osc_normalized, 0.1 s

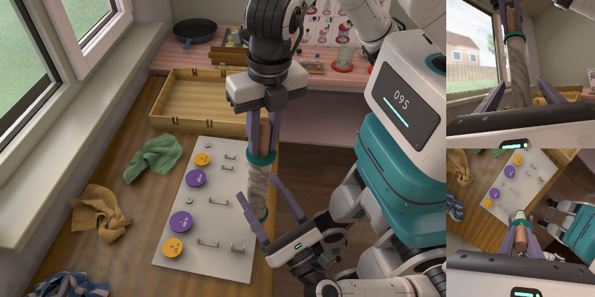R 458 46 372, -1 0 -100, -98 -20 0, 27. L 457 47 227, 36 -86 37, -92 -38 0, 86. Base. Camera 582 450 808, -8 -68 -73, -99 14 -3

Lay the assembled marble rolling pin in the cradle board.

[0.000, 0.000, 0.000, 0.000, 0.000, 0.000, 0.72, -0.002, -0.003, 0.014, -0.011, -0.008, 0.003, -0.34, 0.000, 0.000, 0.000]
